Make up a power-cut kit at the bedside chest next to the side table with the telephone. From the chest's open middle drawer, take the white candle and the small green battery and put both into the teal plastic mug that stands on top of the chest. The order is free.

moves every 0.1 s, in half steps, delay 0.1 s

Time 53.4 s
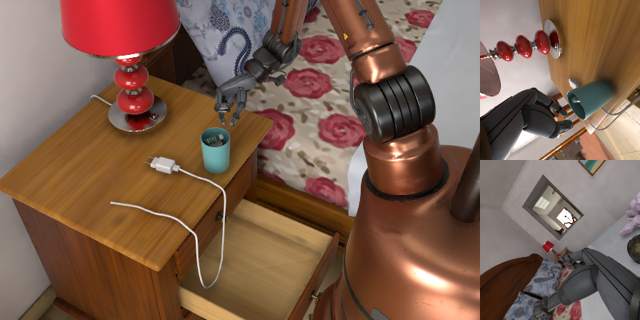C546 R682659527433484573573503568081t513490603i518589604m503590605r489590602e694607433 L492717497486565425596490473005t512473604i513449606m505463562r492467555e535611499

L515468505535500497500i500484499
L517466506535500497500i500493499
L518468504535500497500i500499499
L516474503529500496500
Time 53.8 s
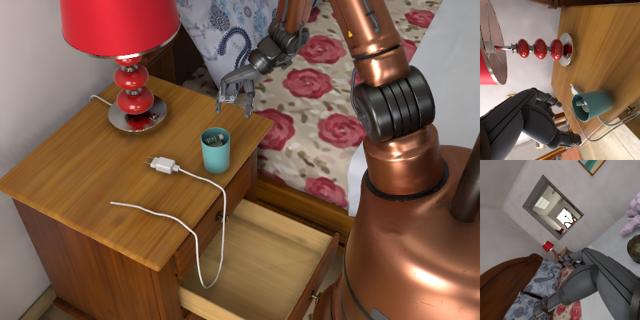C546 R682659527433484573573503568081t513490603i518589604m503590605r489590602e694607433 L495711498487581442595495471039t512495605i512425606m505463562r492466555e536600487

L512478503523500497500
L508484502516500500500
L504490501510500500500
L502496500504500499500
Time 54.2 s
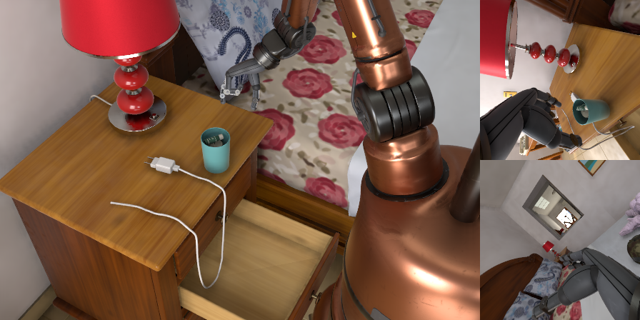C546 R682659527433484573573503568081t513490603i518589604m503590605r489590602e694607433 L498706500488591461595499470041t512497604i512425605m505463562r492466555e536593478

hold
hold
hold
hold
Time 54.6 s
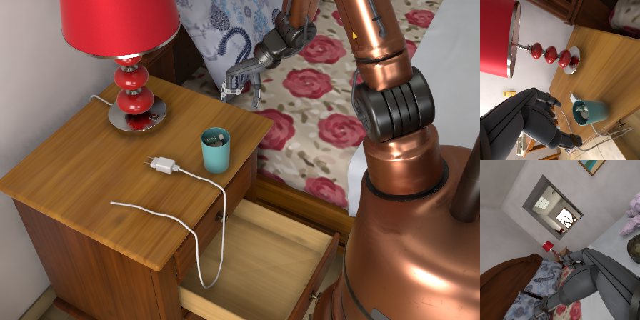C546 R682659527433484573573503568081t513490603i518589604m503590605r489590602e694607433 L498705500489592463595499470041t512497604i512425605m505463562r492466555e536593477

hold
hold
hold
hold
